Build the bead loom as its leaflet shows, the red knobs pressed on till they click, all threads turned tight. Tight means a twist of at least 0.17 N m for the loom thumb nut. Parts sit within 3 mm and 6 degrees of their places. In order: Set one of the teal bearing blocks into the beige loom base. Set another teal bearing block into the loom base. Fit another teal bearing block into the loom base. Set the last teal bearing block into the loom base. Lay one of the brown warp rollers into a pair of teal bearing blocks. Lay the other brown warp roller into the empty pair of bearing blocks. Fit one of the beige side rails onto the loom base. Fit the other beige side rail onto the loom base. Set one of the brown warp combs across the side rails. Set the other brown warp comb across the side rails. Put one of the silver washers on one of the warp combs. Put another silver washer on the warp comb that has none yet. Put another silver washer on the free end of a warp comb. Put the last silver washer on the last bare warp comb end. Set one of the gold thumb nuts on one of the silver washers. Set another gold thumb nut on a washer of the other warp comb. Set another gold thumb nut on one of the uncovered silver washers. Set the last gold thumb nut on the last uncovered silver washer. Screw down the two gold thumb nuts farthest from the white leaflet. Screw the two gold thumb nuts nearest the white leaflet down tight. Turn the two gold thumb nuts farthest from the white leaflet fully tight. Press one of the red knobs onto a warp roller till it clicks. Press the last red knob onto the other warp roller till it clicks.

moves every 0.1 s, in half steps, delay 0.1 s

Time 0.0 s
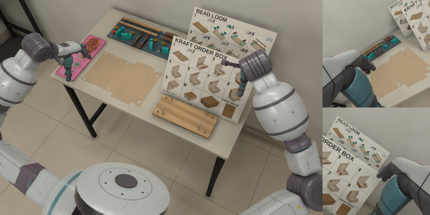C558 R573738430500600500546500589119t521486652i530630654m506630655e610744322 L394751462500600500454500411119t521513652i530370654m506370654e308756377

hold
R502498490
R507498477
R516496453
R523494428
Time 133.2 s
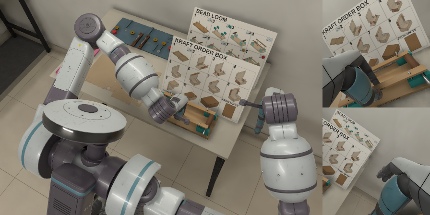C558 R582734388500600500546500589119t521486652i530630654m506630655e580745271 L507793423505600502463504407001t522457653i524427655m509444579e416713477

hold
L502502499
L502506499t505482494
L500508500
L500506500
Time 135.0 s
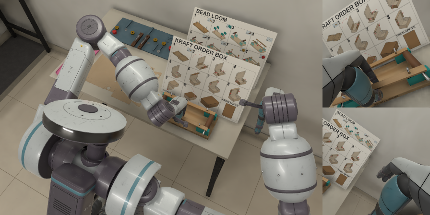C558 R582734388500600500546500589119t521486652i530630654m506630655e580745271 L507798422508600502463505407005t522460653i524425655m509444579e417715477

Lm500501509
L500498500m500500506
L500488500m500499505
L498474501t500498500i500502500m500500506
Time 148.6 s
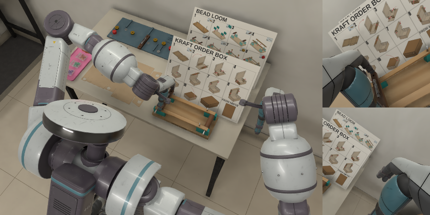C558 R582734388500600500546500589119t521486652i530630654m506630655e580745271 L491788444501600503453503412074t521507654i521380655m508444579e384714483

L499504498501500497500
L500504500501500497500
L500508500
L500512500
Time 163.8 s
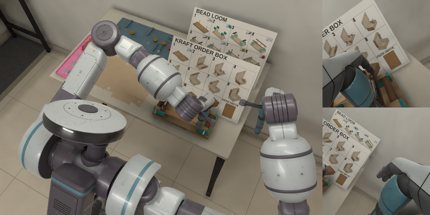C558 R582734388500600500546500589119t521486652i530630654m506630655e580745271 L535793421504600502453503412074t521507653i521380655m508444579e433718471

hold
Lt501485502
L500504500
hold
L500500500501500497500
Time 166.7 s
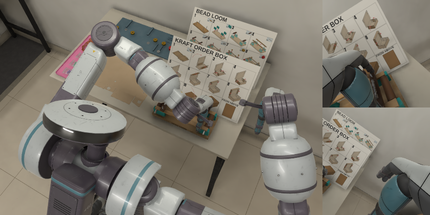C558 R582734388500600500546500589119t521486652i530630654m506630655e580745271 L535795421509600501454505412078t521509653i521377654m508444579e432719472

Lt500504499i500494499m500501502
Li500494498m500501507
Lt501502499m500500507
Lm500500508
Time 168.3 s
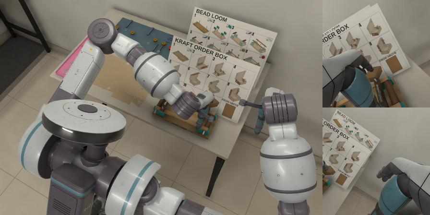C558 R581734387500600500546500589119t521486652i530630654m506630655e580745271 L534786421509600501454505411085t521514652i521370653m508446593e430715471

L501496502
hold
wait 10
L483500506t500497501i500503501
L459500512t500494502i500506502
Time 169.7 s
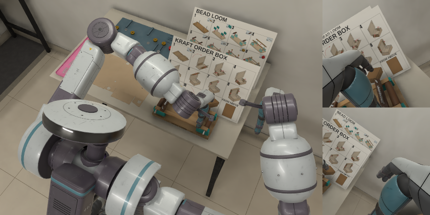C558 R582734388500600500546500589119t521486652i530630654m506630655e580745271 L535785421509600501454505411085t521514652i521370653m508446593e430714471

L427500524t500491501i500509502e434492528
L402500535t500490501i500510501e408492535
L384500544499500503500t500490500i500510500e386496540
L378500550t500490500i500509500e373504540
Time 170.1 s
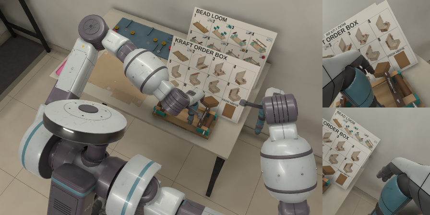C558 R582734388500600500546500589119t521486652i530630654m506630655e580745271 L525785425510600501454506412073t522505654i521379655m508446593e418713476

L379502557t500490500i500509500e365506532
L381502562500500504500t500491499i500510497e357510527
L386500569t500491495i500510492e349514520
L389502576498500505500t501491489i502509487e342516510
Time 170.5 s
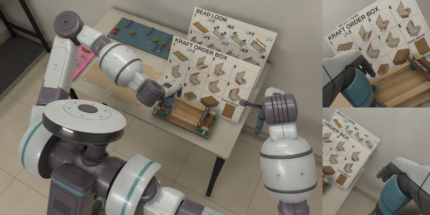C558 R582734388500600500546500589119t521486652i530630654m506630655e580745271 L497785437509600501454505412051t522491653i522394654m508446593e390715483

L395502584t502490484i503508485e339518498
L401500591i503508489e341528488
L410498597499498503500t501494491i502509495e349530480
L418500605500498504500t500492495i501510498e364536476
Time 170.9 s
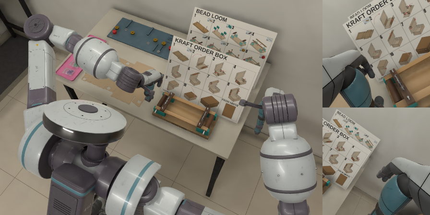C558 R582734388500600500546500589119t521486652i530630654m506630655e580745271 L475786453507600500453503412031t524478638i525408637m508446593e357719483

L429506611t500490497i500506499e384536471
L441508617499500503500t500492499i500504500e399536471
L454516622499500503500t500494500e423532475
L464524626t501504500i501504500e445528481
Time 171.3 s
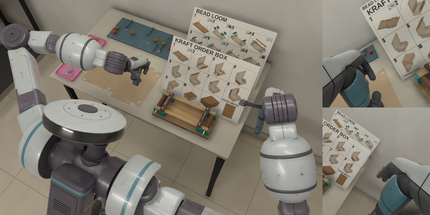C558 R581734388500600500546500589119t521486652i530630654m506630655e580745271 L460786475504600499454501411017t524468633i526417635m508446593e331726478

L476532627501500502500t500504500i500501500
L485534627t500499500
L495534630e504522505
L504536630503500501500t500499500e518514511
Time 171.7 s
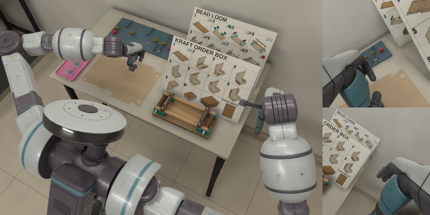C558 R582734387500600500546500589119t521486652i530630654m506630655e580745271 L454792501502600499454500411017t524469633i526419635m508446593e323733475

L514534628503500501500t500498500e534512518
L520536627e543518522
Re500500500 L525534625503500501500e553514525
L530534620e562514527
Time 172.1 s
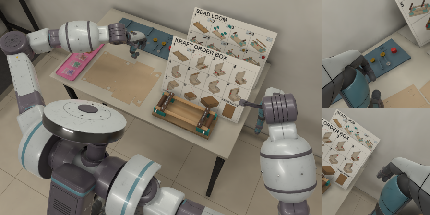C558 R582734387500600500546500589119t521486652i530630654m506630655e580745271 L455799528501600498453499412013t524466633i526419635m508446593e329735478

L534528610e566510525
Re499500498 L533528597
L528518573504500500500
L521518546
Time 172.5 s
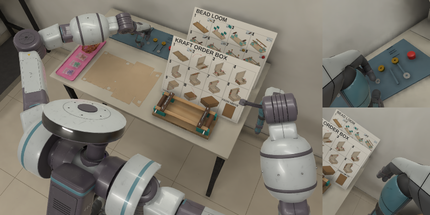C558 R582734388500600500546500589119t521486652i530630654m506630655e580744271 L460805551500600499453499412013t524465633i526418635m508446593e341738483

L514504522
hold
hold
hold
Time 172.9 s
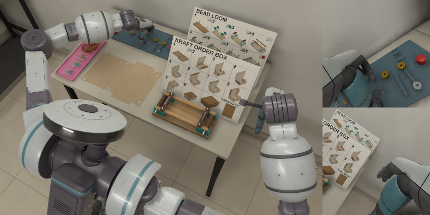C558 R582734388500600500546500589119t521486652i530630654m506630655e580745271 L463808557499600500453499412013t524465633i526418635m508446593e346740485

hold
hold
hold
L502500499
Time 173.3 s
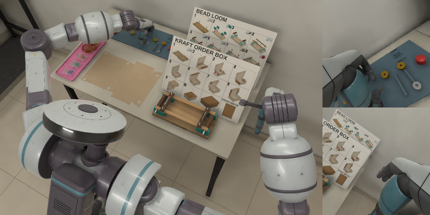C558 R582734388500600500546500589119t521486652i530630654m506630655e580745271 L463808557500600500453500412013t524465633i526418635m508446593e346740485

hold
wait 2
L500510500
L500520500e503502501
L501532502e505506502
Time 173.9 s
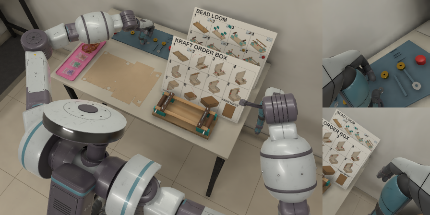C558 R582734388500600500546500589119t521486652i530630654m506630655e580745271 L463808557500600500453500412013t524465633i526418635m508446593e346740485

L501534502
L500528500
L498518501
hold
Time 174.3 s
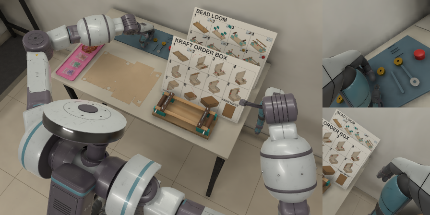C558 R582734388500600500546500589119t521486652i530630654m506630655e580745271 L463814557499600500453500412013t524465633i526418635m508446593e347742485

hold
Lt500499500i500501500
Lt500496500i501505500
hold
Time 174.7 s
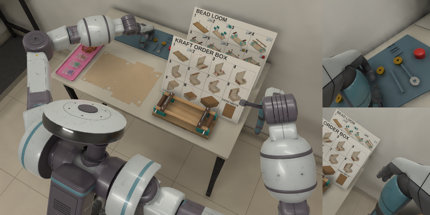C558 R582734387500600500546500589119t521486652i530630654m506630655e580745271 L463815557500600500453500412012t524465633i526419635m508446593e347743485

Lt500497500
Lt500498500i500504501
Lt500498500i500504501
Lt500497500i500505501
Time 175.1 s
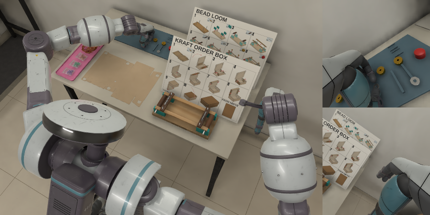C558 R582734388500600500546500589119t521486652i530630654m506630655e580745271 L463815557500600500453500412006t524461634i527423635m508446593e347743485

Lt500496500i501505500
Lt500496500i501505500
Lt500500499i500501499
Lt500498498i500503498m500500498
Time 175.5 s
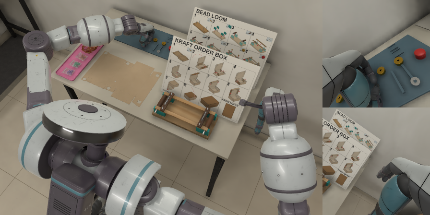C558 R582734388500600500546500589119t521486652i530630654m506630655e580745271 L463815557500600500453500412002t524458634i527427636m508446593e347742485

Lm500501496
hold
Lm500500496
Lm500500496
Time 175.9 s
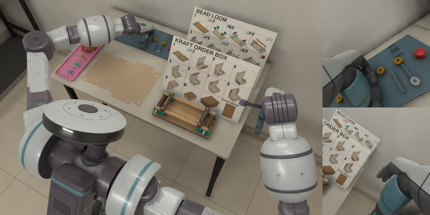C558 R582734388500600500546500589119t521486652i530630654m506630655e580745271 L463815557500600500453500412002t524459633i527427635m508446589e347743485

Lm500500496
hold
Lm500499498
L499496498
L500484496500502500500
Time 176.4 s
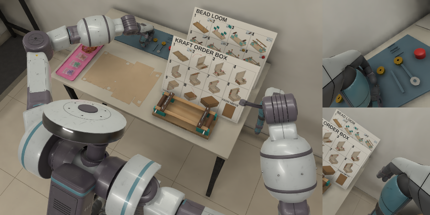C558 R582734388500600500546500589119t521486652i530630654m506630655e580745271 L463815557500600500453500412002t524459633i527427635m509446585e347743485

L499458487500508500500
L496430477500514500500e481472493
L494408461500522500500m500500501e470458487
L493402446498526501500
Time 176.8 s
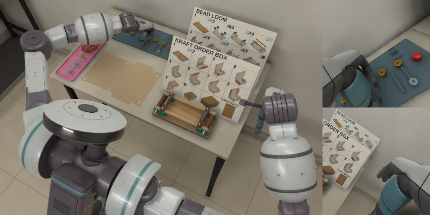C558 R582734388500600500546500589119t521486652i530630654m506630655e580745271 L463808555500600500449500414002t524459633i527427635m509445584e344740484

L491414427498530501500
L488442409498532501500
L486470390498534501500e442494478
L487490374498534501500e444498479
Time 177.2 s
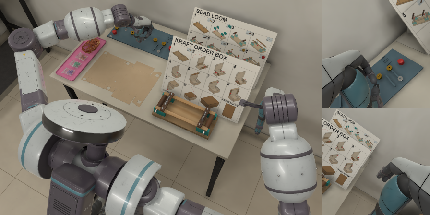C558 R582734387500600500546500589119t521486652i530630654m506630655e580745271 L461791541499600501433500426002t524459633i527427635m509445584e335734481

L492498365497532499500e450500476
L496500364497532499500m500500499e456504480
L501502366497532499500e471500484
L505502366498534501500
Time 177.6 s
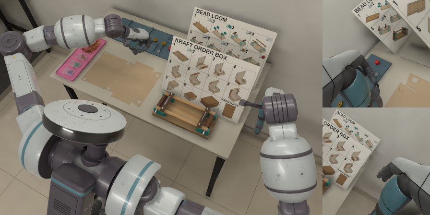C558 R582734387500600500546500589119t521486652i530630654m506630655e580745271 L459789515500600501418500443002t524459633i527427635m509445584e325734476

L514502366496534502500
L524502369496534502500e506498504
L539504373498532501500e525492513
L552502376497532499500e548488520
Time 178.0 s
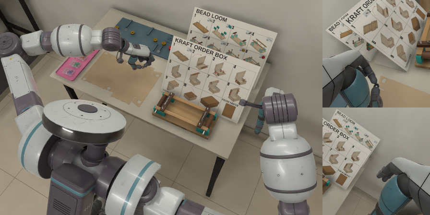C558 R581734387500600500546500589119t521486652i530630654m506630655e580745271 L462789488499600501407500464002t524459633i527427635m509445584e322734475

L569502386497534499500e572488529
L582500400498534501500e588486535
L596504417498532501500e611490538
L606506437497530499500e616492533
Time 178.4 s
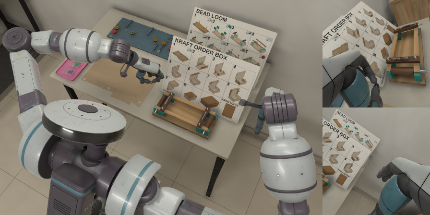C558 R581734387500600500546500589119t521486652i530630654m506630655e580745271 L475789465499600501401500486002t524459633i527427635m509445584e336731480

L597510458497526499500e606498527
L578516474499522498500e587506518
L552516488499514498500
L526514495
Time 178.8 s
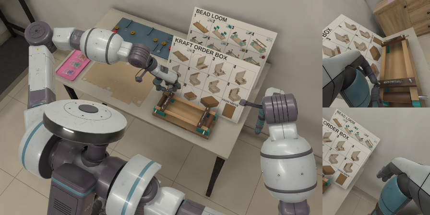C558 R582734388500600500546500589119t521486652i530630654m506630655e580745271 L494791455499600501400499505002t524459633i527427635m509445584e357730486

L509508500499502498500
hold
Lm500500501
hold
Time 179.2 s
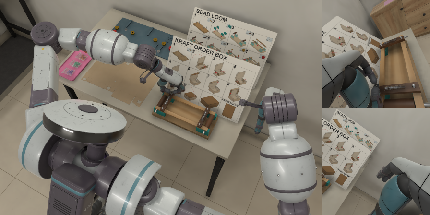C558 R581734388500600500546500589119t521486652i530630654m506630655e580745271 L497793454500600500400500508002t524459633i527427635m509445584e361731487

hold
hold
L498500501
hold
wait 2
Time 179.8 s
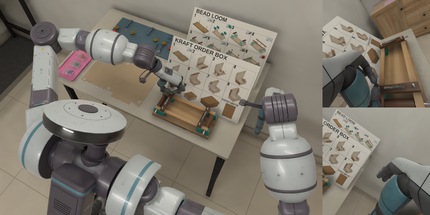C558 R582734388500600500546500589119t521486652i530630654m506630655e580745271 L497793454500600500400500508002t524459633i527427635m509445584e361731487

hold
L498500501
L496502502502500499500
hold
L499506498
L499510498
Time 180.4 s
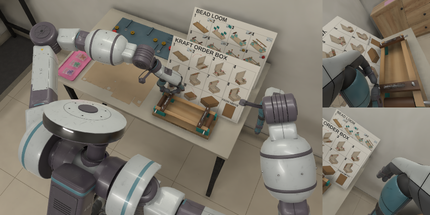C558 R582734388500600500546500589119t521486652i530630654m506630655e580745271 L497793455500600501400500508002t524459633i527427635m509445584e360732487

L500512500
L500510500
L500500500m500500501
Li500502500
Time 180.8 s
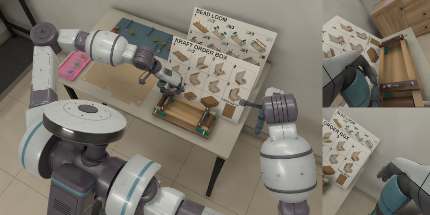C558 R581734387500600500546500589119t521486652i530630654m506630655e580745271 L497795454500600501400500508001t524459633i527428634m509445584e360732487

hold
hold
hold
hold
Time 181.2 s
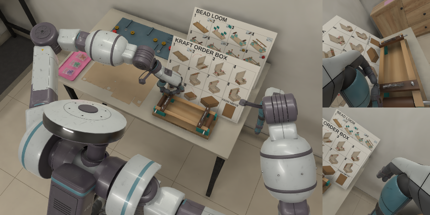C558 R582734388500600500546500589119t521486652i530630654m506630655e580745271 L497794454500600501400500508001t524458633i527429635m509445585e360732487

L500504500
L500506500
L498510501
L498512501499500503500
L498514501
